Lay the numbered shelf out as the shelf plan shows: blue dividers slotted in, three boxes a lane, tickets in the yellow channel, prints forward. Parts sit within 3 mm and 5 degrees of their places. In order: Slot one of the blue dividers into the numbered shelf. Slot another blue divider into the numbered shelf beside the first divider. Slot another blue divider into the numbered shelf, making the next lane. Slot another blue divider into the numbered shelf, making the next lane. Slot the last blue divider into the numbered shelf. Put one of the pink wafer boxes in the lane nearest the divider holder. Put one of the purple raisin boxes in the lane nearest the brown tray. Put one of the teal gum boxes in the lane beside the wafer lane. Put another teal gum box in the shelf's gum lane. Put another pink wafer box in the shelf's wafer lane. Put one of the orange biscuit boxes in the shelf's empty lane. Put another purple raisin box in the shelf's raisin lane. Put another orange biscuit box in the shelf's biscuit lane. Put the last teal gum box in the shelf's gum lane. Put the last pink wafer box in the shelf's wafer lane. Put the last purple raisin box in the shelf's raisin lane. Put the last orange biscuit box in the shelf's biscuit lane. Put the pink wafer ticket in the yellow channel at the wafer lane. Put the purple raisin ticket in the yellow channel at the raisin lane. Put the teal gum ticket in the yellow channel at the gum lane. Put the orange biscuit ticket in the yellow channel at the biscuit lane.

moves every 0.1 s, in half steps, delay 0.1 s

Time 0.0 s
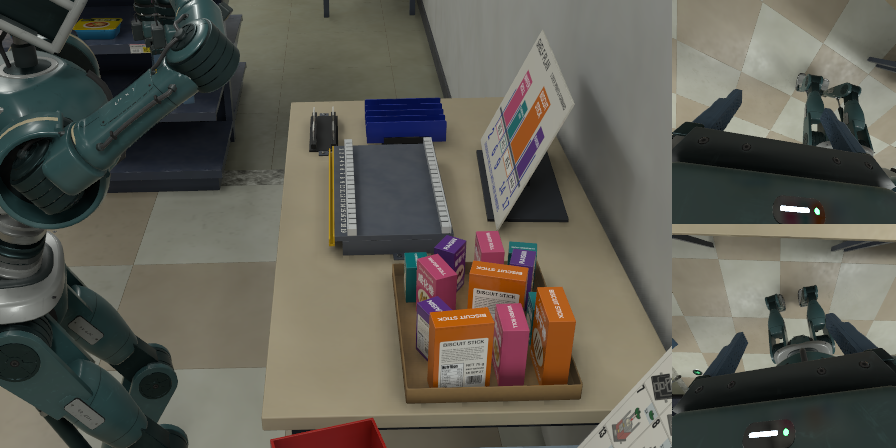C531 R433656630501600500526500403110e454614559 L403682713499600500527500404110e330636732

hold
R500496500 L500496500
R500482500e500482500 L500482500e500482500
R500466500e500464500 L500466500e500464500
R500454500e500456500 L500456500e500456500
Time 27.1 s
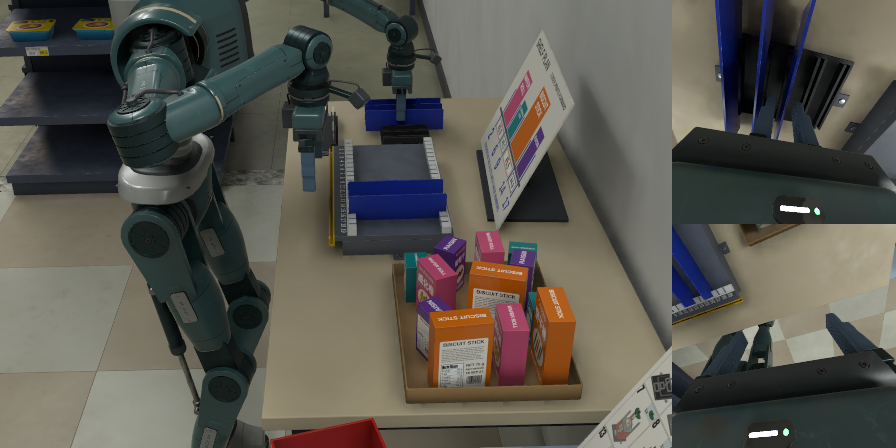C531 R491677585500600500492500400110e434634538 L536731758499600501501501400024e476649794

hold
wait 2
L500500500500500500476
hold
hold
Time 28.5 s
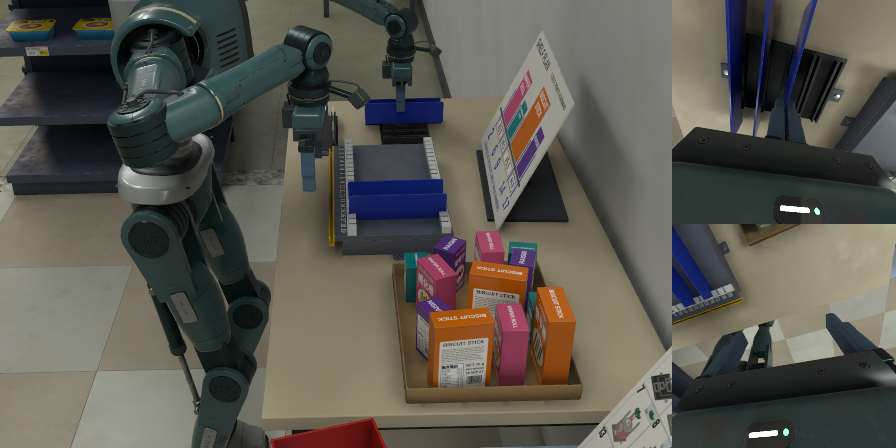C531 R491677585500600500492500400110e434635538 L536724758499600501501501400002e475647795

L489444420
L486476388e548498467
L484494378e557498459
L484498378
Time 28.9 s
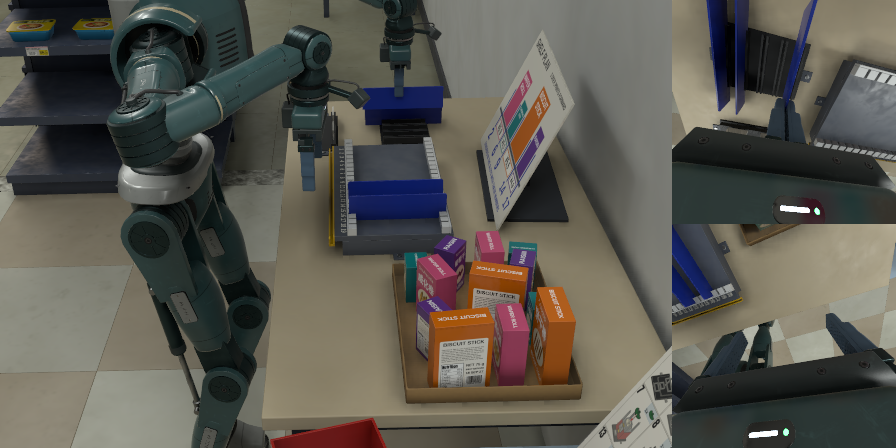C531 R491677585500600499492499400110e434634538 L534710742499600501501501400002e480644792

L483500376
L483500376
L483502376
L485500375
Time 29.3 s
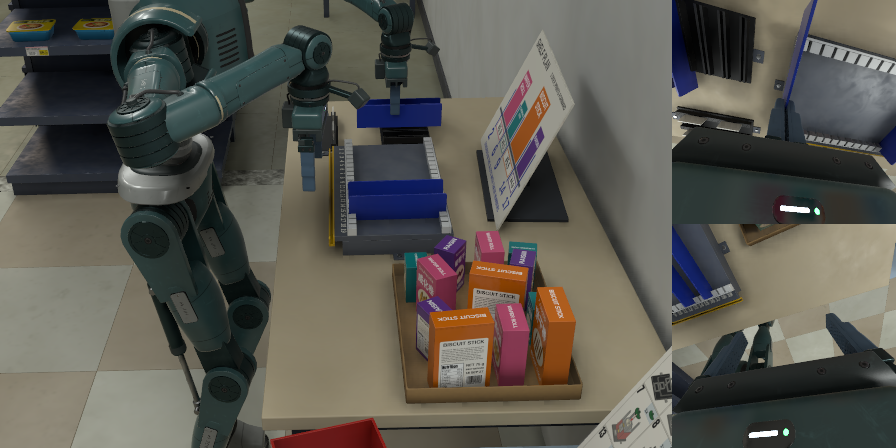C531 R491677585500600499492499400110e434635538 L530710715499600501501501400002e493646779

L484500378499498498500e552506413
L484500380e545502411
L486502384e538508404
L488512404498500501500e527510419
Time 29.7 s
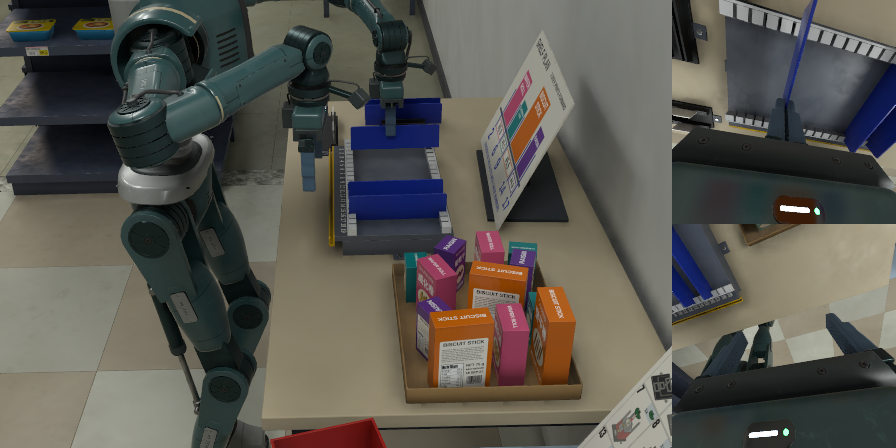C531 R491677585500600499492499400110e434635538 L526710688499600500502500400002e505648760

L493524440e513516448
L496524473
hold
L500502500
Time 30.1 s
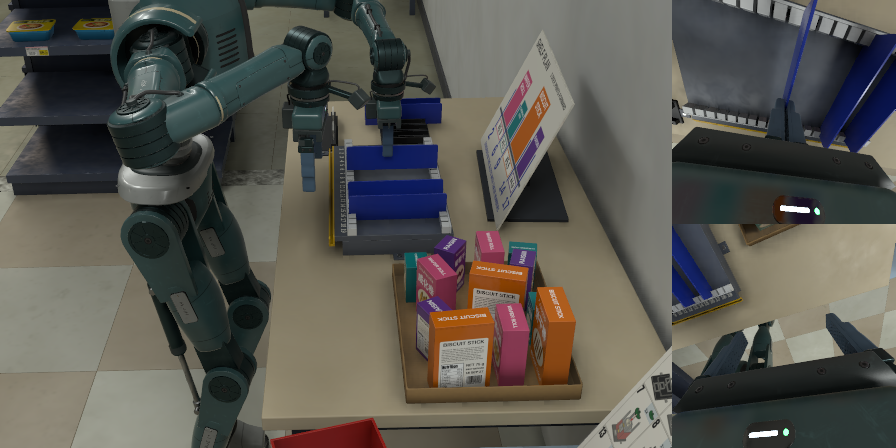C531 R491677585500600500492500400110e434635538 L524714673499600500502500400002e509651747

hold
hold
L502508499
L502514499
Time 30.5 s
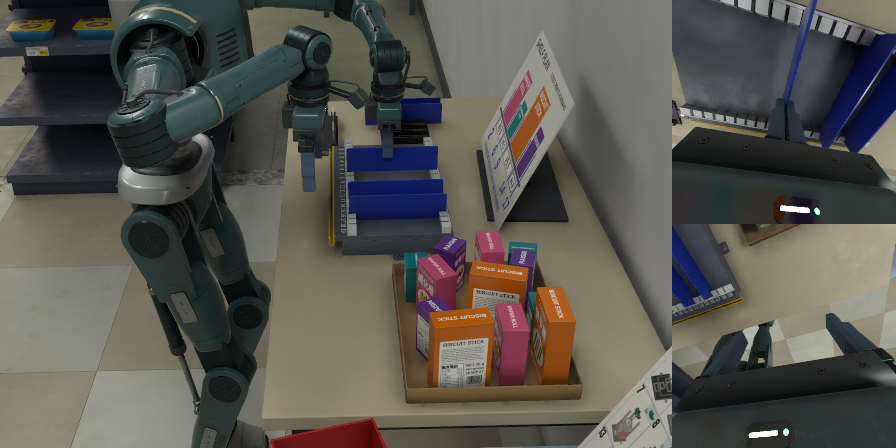C531 R491677585500600500492500400110e434635538 L525715673499600500502500400002e509651747

L500516500
L500516500
L500520500499498498500
L502522499500496500500
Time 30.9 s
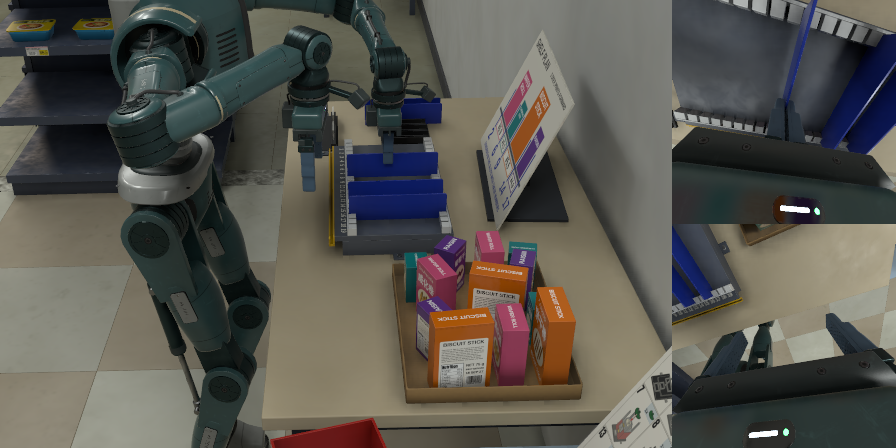C531 R491677585500600500492500400110e434635538 L525718673499600500502500400002e509653746

L500514500500496500500
L500504500
hold
hold
L500500500500498500522
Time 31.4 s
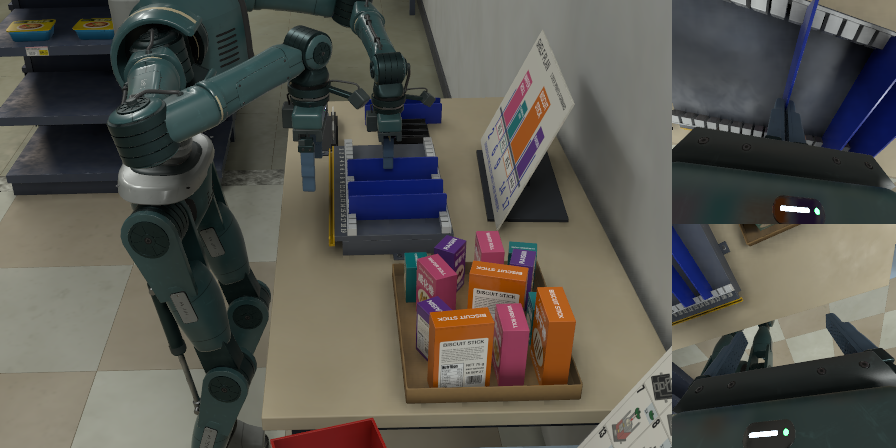C531 R491677585500600500492500400110e434635538 L525721673499600500503500400002e508654746

L500496500
L500480500
L499460503
L501444519
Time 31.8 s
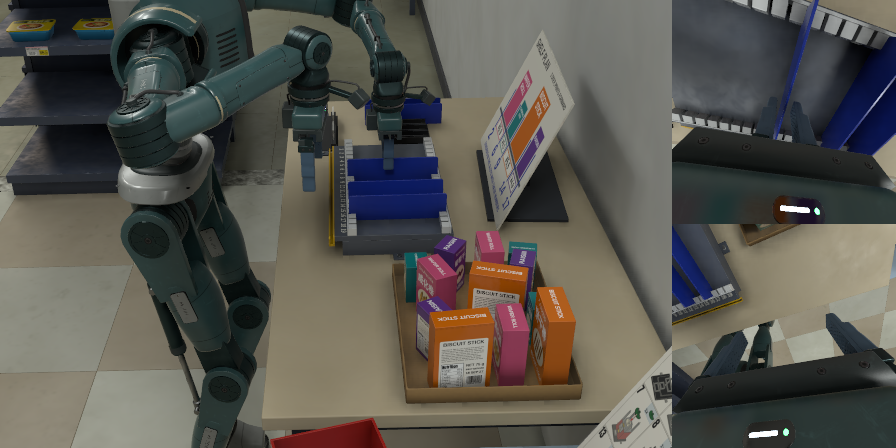C531 R491677585500600500492500400110e434635538 L525719673499600500504500400024e508653746

L504438541
L508462575e483472570
L511490604e468480592
L511504619
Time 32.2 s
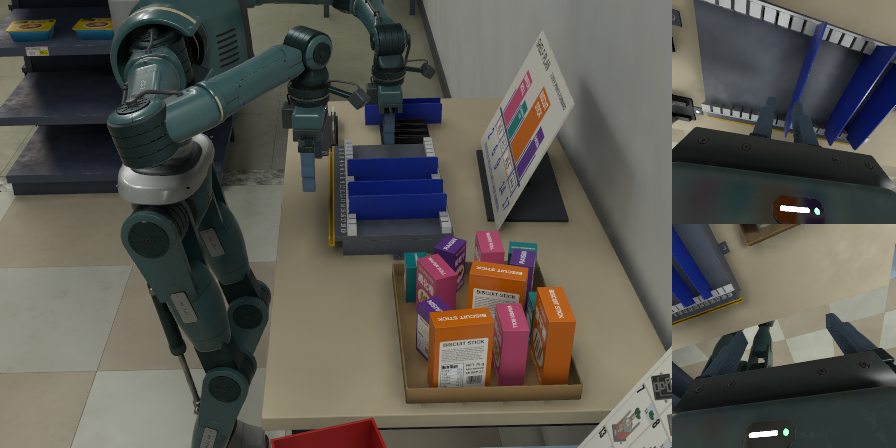C531 R491677585500600500492500400110e434635538 L526708682499600499504500400024e507647755

L511504619
L511504616500502500500
L511504616
L510504617
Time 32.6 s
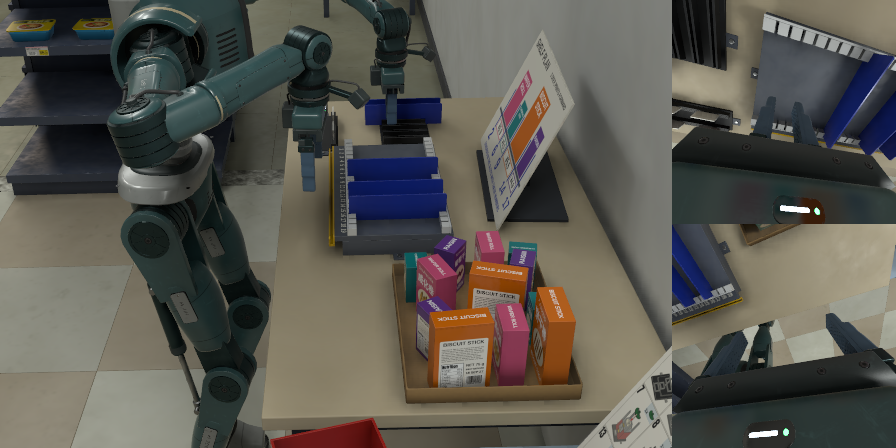C531 R491677585500600500492500400110e434635538 L528709708499600499503499400024e496646776

L510504617501500502500e440488561
L511504616e441486552
L511504616e441488548
L510504617e442490542
